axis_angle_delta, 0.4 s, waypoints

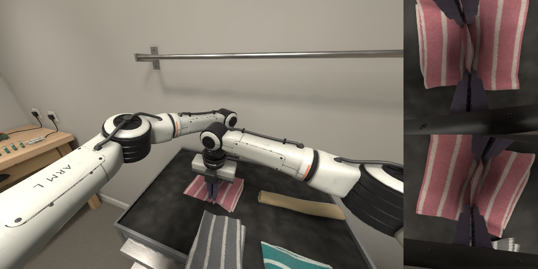R 487 70 976, 9 0 -100, -9 -100 0, 4. L 597 56 974, 0 0 -100, 8 100 0, 4. Base. Head 15 28. Camera 157 24 1400, 85 23 -47, 26 -97 0

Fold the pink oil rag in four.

right position: 0.0 -0.1 0.1; rotation: -0.88 0.20 0.43 0.5; gripper: 0.4
left position: 0.1 0.0 0.3; rotation: -0.16 0.87 0.46 0.8; gripper: 0.3
base: 0.0 0.0 0.0
